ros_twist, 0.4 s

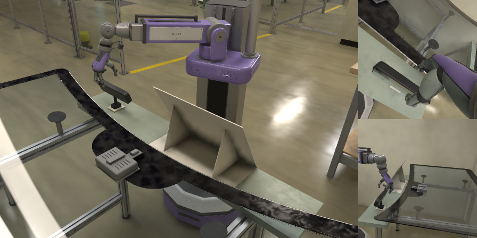R 413 -398 173, -32 11 -94, 89 -30 -34, 74, tips 15 3 122, 24 91 122, 6 92 123, -9 32 79, -18 32 70. Base. Camera 1524 491 808, -77 -36 -53, -42 91 1

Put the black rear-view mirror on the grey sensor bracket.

twist: {linear: {x: -0.007, y: 0.003, z: -0.028}, angular: {x: 0.00, y: 0.00, z: 0.00}}
gripper: {position: 0.069}
thumb: {thumb_x: 0.000, thumb_y: 0.009, thumb_z: 0.000}
index: {index_x: 0.000, index_y: -0.009, index_z: 0.002}
middle: {middle_x: 0.000, middle_y: -0.009, middle_z: 0.000}
ring: {ring_x: 0.000, ring_y: 0.000, ring_z: 0.000}
little: {little_x: 0.000, little_y: 0.000, little_z: 0.000}
cmd_vel: {linear: {x: 0.000, y: 0.000}, angular: {z: 0.000}}
